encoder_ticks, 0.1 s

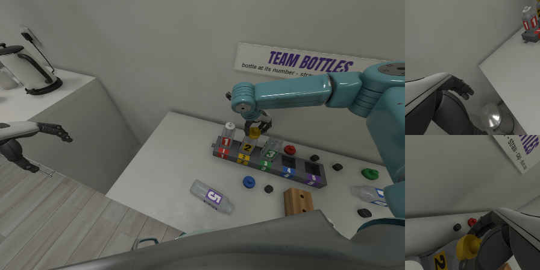R joints 95 42 -107 109 68 -107 154, 448 -288 189, 0 0 -100, 7 -100 0, 43, tips 10 17 124, 22 73 125, 5 77 125. L joints 113 96 -103 125 88 -58 5, 398 373 293, 0 0 -100, -90 43 0, 85, tips 15 3 124, 21 -97 125, 4 -97 125. Torso joints 353. Base. Camera 128 -13 622, 61 -11 -79, -18 -98 0
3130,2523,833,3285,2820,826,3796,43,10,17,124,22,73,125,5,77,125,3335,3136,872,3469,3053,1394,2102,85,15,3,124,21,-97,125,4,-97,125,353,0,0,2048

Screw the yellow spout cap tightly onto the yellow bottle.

3140,2509,821,3261,2860,823,3843,28,20,43,118,20,57,121,5,64,122,3335,3138,871,3470,3053,1394,2100,85,15,3,125,21,-97,125,4,-97,125,353,0,0,2048
